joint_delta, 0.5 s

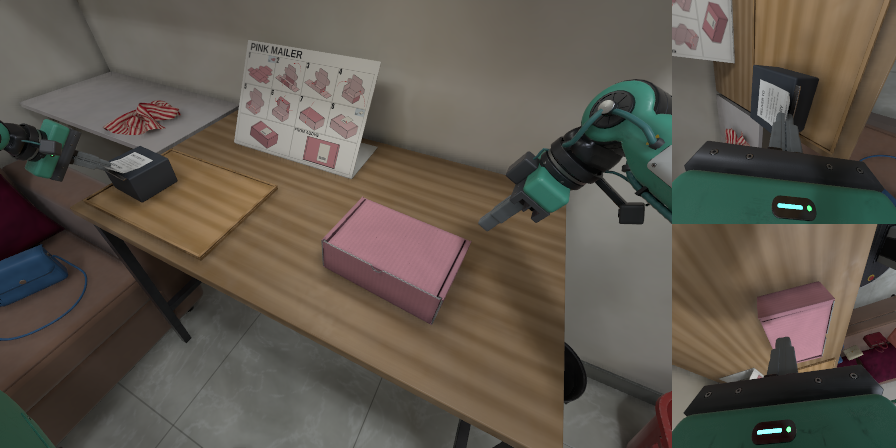R joints 96 40 -90 80 -63 83 -48, 668 -186 172, -9 43 -90, -99 3 11, 0. L joints 95 110 -98 115 82 -45 -83, 465 620 111, 67 0 -74, -74 0 -67, 0. Torso joints 516. Base. Camera 228 -169 523, 61 38 -70, 53 -85 0

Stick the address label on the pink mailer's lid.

R500500500500500500500502 L508495578508531420505499 B500500500
